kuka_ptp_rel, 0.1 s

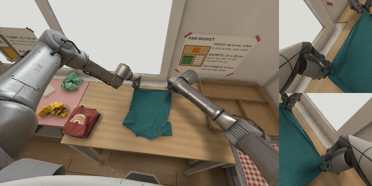R joints 39 26 -47 80 34 -59 22, 715 -124 917, -8 -4 -100, 89 45 -9, 0, tips 18 46 134, 27 55 136, 6 53 136, -11 51 132. L joints 79 36 -125 80 31 -17 91, 716 127 917, -8 4 -100, -89 46 9, 0, tips 19 -55 132, 29 -61 138, 4 -45 131, -11 -50 131. Torso joints 913. Base. Head 9 52. Camera 137 11 1605, 61 9 -79, 15 -99 0

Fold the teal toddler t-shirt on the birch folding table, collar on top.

R: PTP_REL {A1 0.17, A2 -0.14, A3 -0.04, A4 -0.52, A5 0.20, A6 0.19, A7 -0.20}
L: PTP_REL {A1 0.02, A2 -0.28, A3 -0.23, A4 -0.48, A5 0.38, A6 0.36, A7 -0.13}
